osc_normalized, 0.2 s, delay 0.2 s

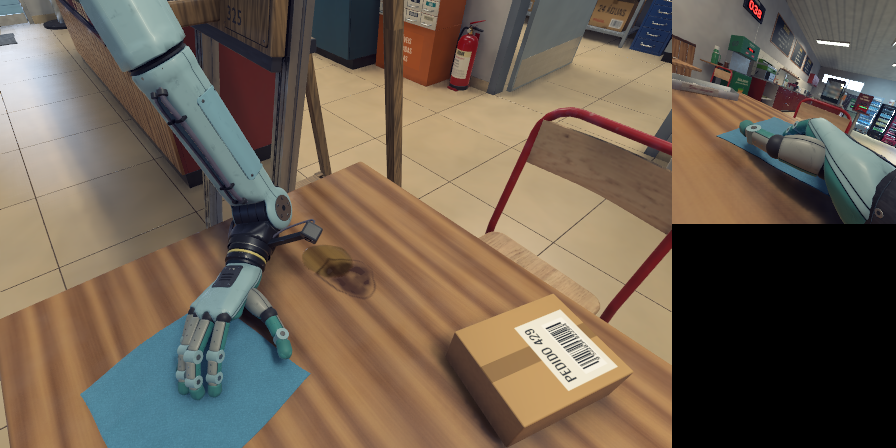R 453 618 726, 31 56 -77, 78 32 54, 41, tips 92 48 93, 21 99 125, 4 110 124, -12 113 119, -28 100 104. Camera 511 894 1213, -47 -58 -67, -78 62 1

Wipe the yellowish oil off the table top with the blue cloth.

[-0.258, -0.053, -0.002, -0.005, 0.011, 0.067, 0.20, 0.000, -0.008, 0.000, 0.000, 0.000, 0.000, 0.000, 0.000, 0.000, 0.000, 0.000, 0.000, 0.000, 0.000, 0.000]
